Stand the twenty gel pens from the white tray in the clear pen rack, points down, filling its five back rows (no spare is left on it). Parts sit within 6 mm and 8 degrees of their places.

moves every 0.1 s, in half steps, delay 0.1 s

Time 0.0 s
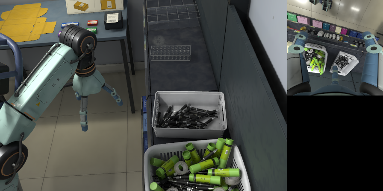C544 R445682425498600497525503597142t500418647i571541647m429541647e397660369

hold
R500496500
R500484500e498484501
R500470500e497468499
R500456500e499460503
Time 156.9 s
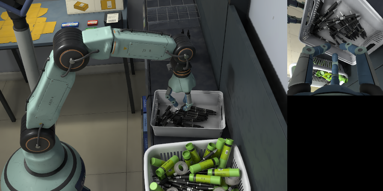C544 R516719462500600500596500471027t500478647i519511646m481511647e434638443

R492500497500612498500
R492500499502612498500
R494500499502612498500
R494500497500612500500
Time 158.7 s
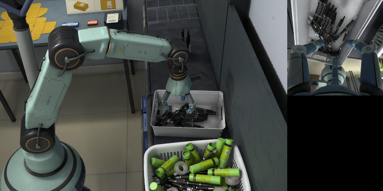C544 R516724463507600500469503405071t500456647i537522647m463521647e431636443

R517536514504504482500
R517536514506504483500
R517536514504504484500
R513534511504504486500
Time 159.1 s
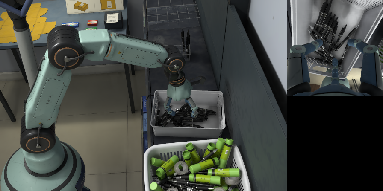C544 R520732466519598503467509406073t500455647i539522647m462522647e431636443

R509532507503502490500
R504530502
R502526502500500498500
R500522500
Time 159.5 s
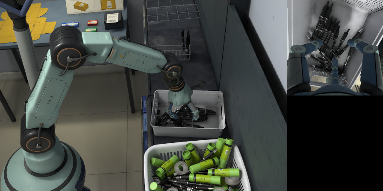C544 R521738467523597503466511407073t500455647i539522647m462522647e433637444

R500516500
R500512500
R500510500
R500508500
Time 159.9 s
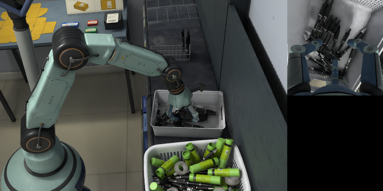C544 R521741467524597503466512407073t500455647i539522647m462522647e434637444

R500506500
hold
R502500496
R511500491
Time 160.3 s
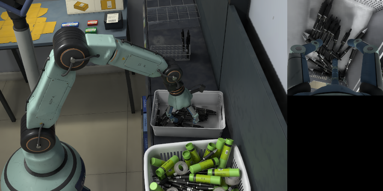C544 R522742466524597503466512407073t500455647i539522647m462522647e434638444

R517500488
R515494492
R509486495
R502484498
